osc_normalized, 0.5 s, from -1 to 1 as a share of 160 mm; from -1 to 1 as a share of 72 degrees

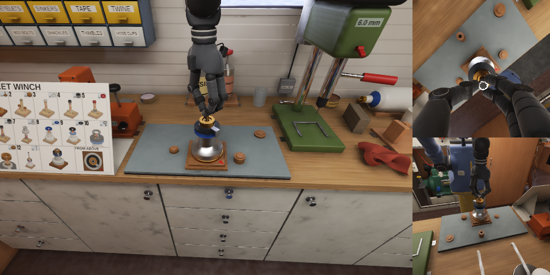R 620 82 219, -1 -2 -100, -63 -78 2, 7, tips 0 -15 176, 15 16 178, -15 13 178. Camera 139 11 499, 77 11 -63, 14 -99 0

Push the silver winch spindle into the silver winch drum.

[0.003, 0.004, -0.113, 0.000, 0.000, 0.000, 1.00, 0.000, -0.035, 0.018, 0.000, 0.029, 0.017, 0.000, 0.021, 0.009]
